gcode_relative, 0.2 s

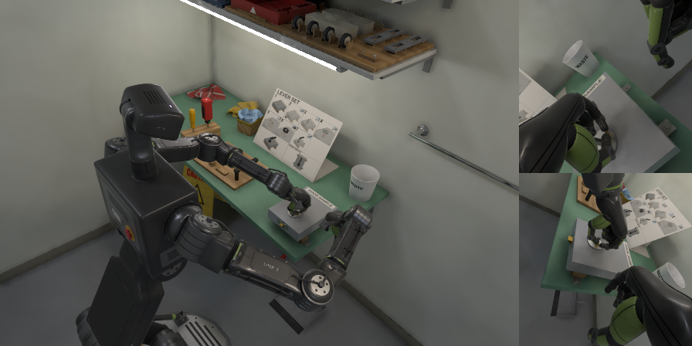R 538 -281 121, 1 0 -100, 44 90 1, 40, tips 15 9 125, 15 85 125, 6 44 74, -10 40 66, -21 39 59. L 555 -107 87, 3 4 -100, -99 14 -3, 0, tips 18 -36 106, 19 -55 109, 6 -44 67, -10 -42 60, -21 -40 54. Base. Camera -289 -797 1147, 52 58 -63, 76 -65 4

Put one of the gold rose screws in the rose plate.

T1 G91 G1 X0.0 Y0.0 Z0.0 A0.0 B0.0 C0.0 S40.6
T2 G91 G1 X0.5 Y0.4 Z-3.2
